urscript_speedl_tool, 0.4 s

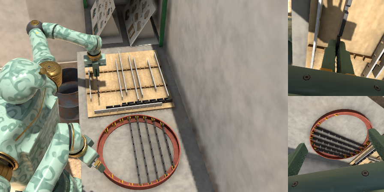R -159 864 502, 14 96 24, -80 -3 60, 110. L -224 1079 1149, 0 100 0, 98 0 19, 5. Base. Camera 1176, 2 74 68, 100 -3 0

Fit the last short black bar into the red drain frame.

speedl(in_tool([0.000, 0.000, 0.000, 0.00, 0.00, 0.00]), a=5) # right
rq_move(0) # right
speedl(in_tool([-0.190, 0.126, -0.008, 0.00, 0.00, 0.00]), a=5) # left
rq_move(255) # left
set_base([0.000, 0.000, 0.000])
